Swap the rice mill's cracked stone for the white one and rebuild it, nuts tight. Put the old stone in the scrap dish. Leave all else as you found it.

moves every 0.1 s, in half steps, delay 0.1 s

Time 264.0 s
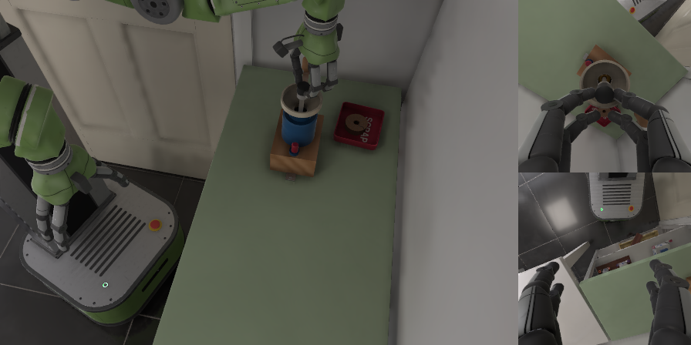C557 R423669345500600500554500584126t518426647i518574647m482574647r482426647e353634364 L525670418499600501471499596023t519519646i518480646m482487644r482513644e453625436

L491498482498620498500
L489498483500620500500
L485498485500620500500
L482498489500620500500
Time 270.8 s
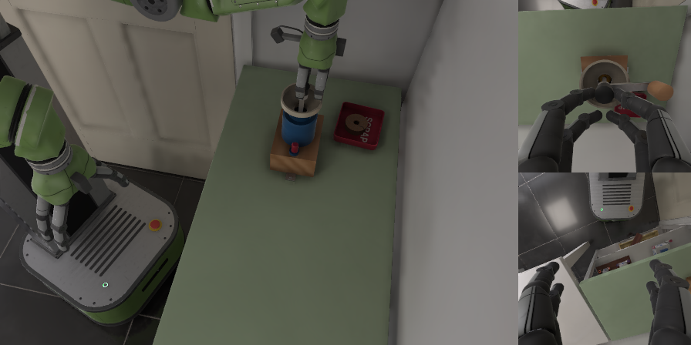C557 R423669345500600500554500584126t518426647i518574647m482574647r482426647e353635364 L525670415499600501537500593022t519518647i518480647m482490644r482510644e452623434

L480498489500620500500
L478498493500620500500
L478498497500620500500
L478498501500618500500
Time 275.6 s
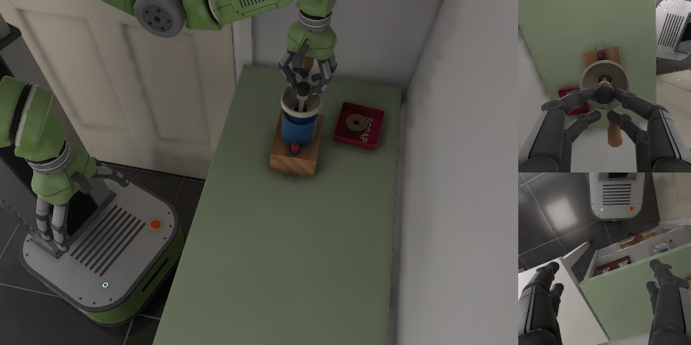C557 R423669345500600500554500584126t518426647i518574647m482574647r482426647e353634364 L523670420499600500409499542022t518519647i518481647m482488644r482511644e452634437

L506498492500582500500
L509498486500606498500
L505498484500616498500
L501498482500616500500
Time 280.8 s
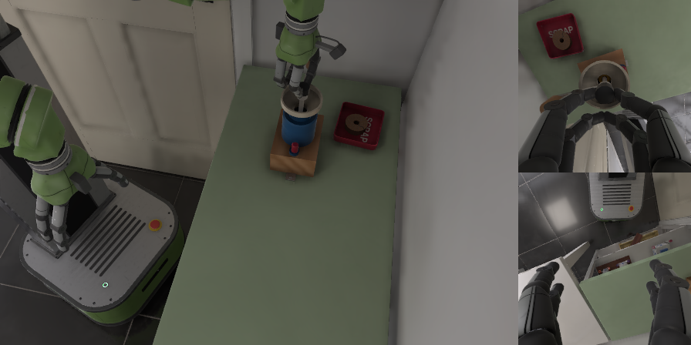C557 R423669345500600500554500584126t518426647i518574647m482574647r482426647e353635364 L517671418500600500448500415019t519517646i518482646m482495641r482504642e442614438

Li502552460
Lt499469483i502543473m500530480r500470479
Lt500489496i501517494m500511495r500489495
Lt500501500i500500501m500500501r500500501
Lt500501500i500499500m500499500r500501500
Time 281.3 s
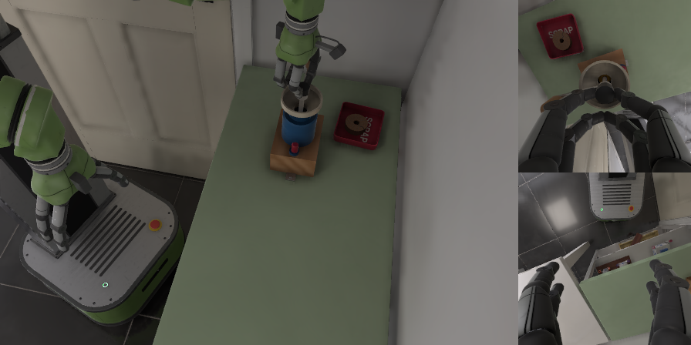C557 R423669345500600500554500584126t518426647i518574647m482574647r482426647e353635364 L517670419500600500447500415021t520518647i518482647m482494642r482505642e442614438

L498496500t499501499i500499499m500499499r500501499
L498484500t499501499i500499499m500499499r500501499
L496470500
L496454500t500507500i500493500m500488502r500512502e504490498
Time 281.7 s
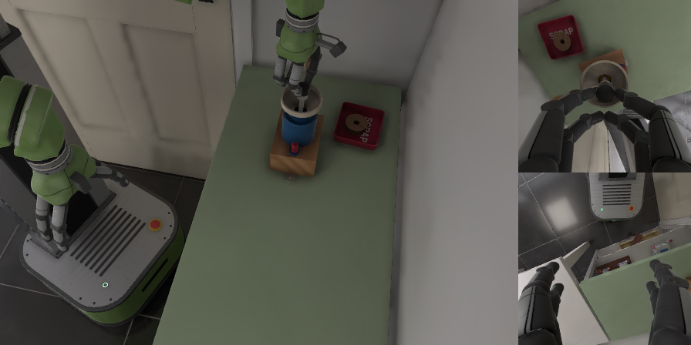C557 R423669345500600500554500584126t518426647i518574647m482574647r482426647e353635364 L517668419500600500446500416026t519521646i518479647m482492642r482507642e443614438

L496444498500498500500t500512500i500488499m500480503r500521503e506492496
L489444483500492500500t500516501i500484500m500475504r500526504
L480454463500484500500t500517500i500483500m500475502r500525502
L467474440500472500500t500518500i500482500m500477501r500523501
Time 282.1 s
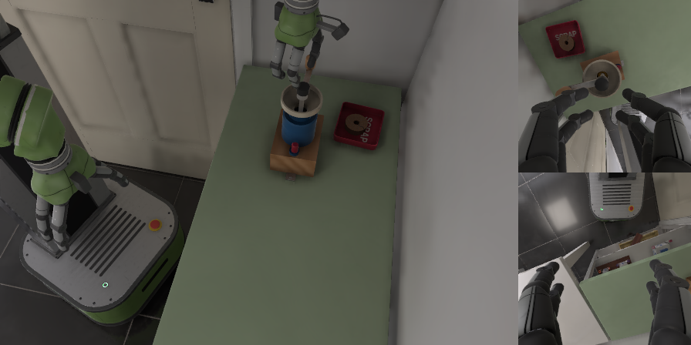C557 R423669345500600500554500584126t518426647i518574647m482574647r482426647e353635364 L516657416500600500450500413053t519535647i518466647m482471646r482529646e443611437

L458490420500462500500t500516500i500483500m500480500r500520500
L454498410500458502500t500509500
L452498410500458502500m500493500
L454498412500458500500
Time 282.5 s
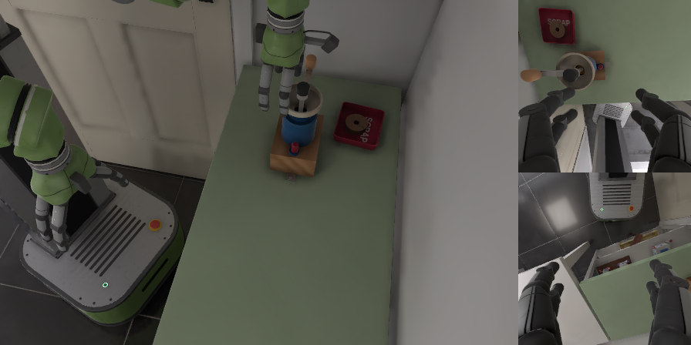C557 R422669345500600500554500584126t518426647i518574647m482574647r482426647e353635364 L507655399500600500476500403089t519553647i518448647m482449646r482551647e440612432

L458498418500460500500
L469498437498470500500
L480498461498482500500
L489500483498492500500
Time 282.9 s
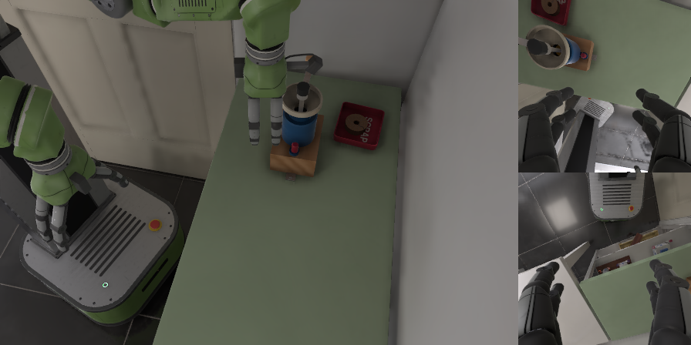C557 R422669344500600500554500584126t518426647i518574647m482574647r482426647e353635364 L500655383500600500501500400090t519553647i518447647m482447647r482553647e438614425

hold
L498498502
L498498502500500500500
hold
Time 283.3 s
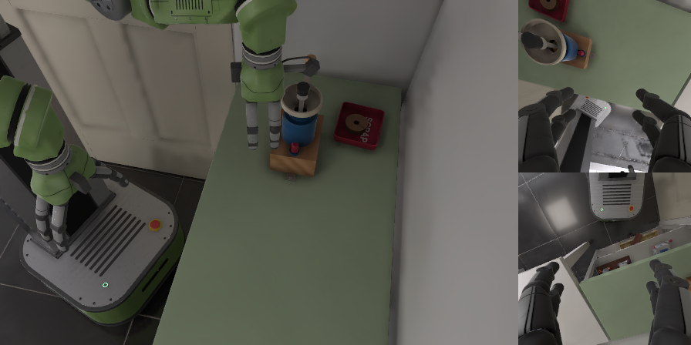C557 R422669345500600500554500584126t518426647i518574647m482574647r482426647e353635364 L499655382500600500503500400090t519553647i518447647m482447647r482553647e438614424

hold
hold
L505502512500494500500
L515506529500484500500t500496500i500502500m500503500r500497500
L526512551500472500500t500490500i500508500m500508500r500491500
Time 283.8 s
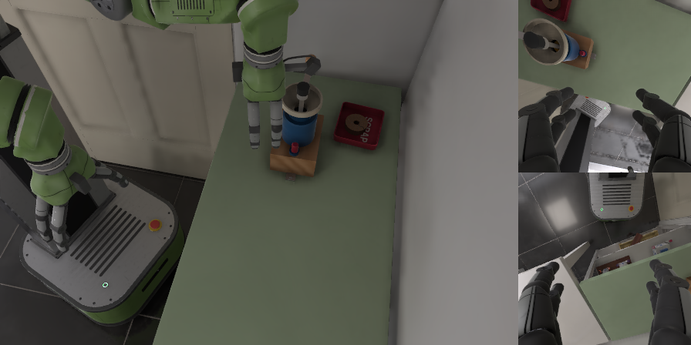C557 R422669344500600500554500584126t518426647i518574647m482574647r482426647e353635364 L500656383500600500507500400090t519553647i518447647m482447647r482553647e438614424

L537516572500462500500t500487500i500512500m500512500r500488500
L546520586500456500500t500491500i500512500m500512500r500488500
L550522590500454500500i500512500m500512500r500488500
L546522584500454498500t500497500i500512500m500512500r500488500
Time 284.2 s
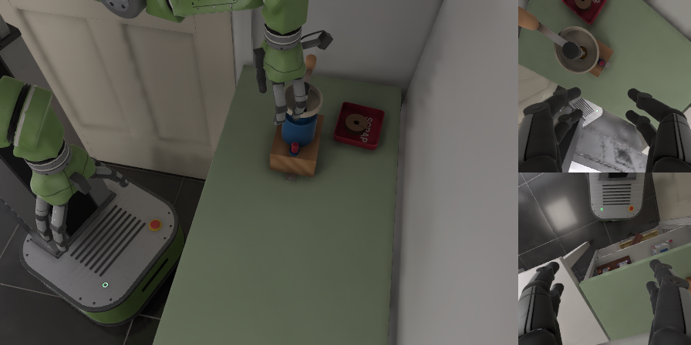C557 R422669345500600500554500584126t518426647i518574647m482574647r482426647e353635364 L509660399500600500535500406065t519540647i518459647m482460647r482540647e441617429

L541520574500460498500t500494500i500512500m500512500r500488500
L528522551502472500500t500489500i500505500m500505500r500495500
L515526529502484500500t500489500i500505500m500505500r500495500
L503530512t500495499i500509498m500509498r500492498
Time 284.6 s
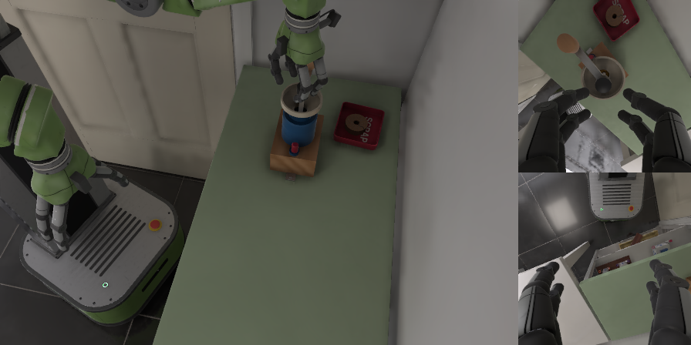C557 R423669345500600500554500584126t518426647i518574647m482574647r482426647e353635364 L517665413500600500558500419046t519532647i518470647m482471647r482529647e445621435

L498530504t500486496i500526492m500526492r500474492
L496518500500500498500t500496500i500503500m500503500r500497500
Lt500493501i500498502m500501502r500499502
L498500498t500504502i500494503m500497504r500503504
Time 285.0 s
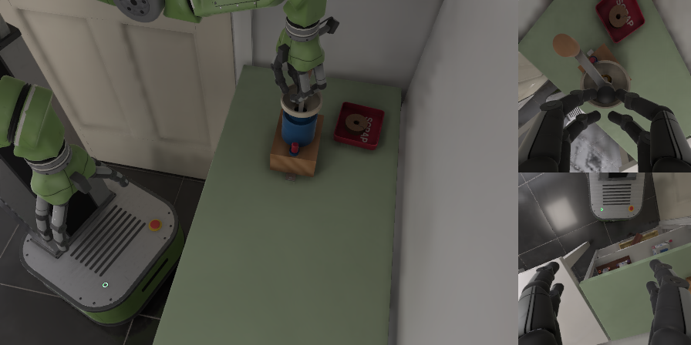C557 R422669345500600500554500584126t518426647i518574647m482574647r482426647e353635364 L517670414500600500559500420026t519523646i518480645m482484644r482516644e445625436

Li500497501m500506502r500494502
Lm500504500r500496500
Lm500506500r500494500
Lt500483495i500522492m500520491r500480491
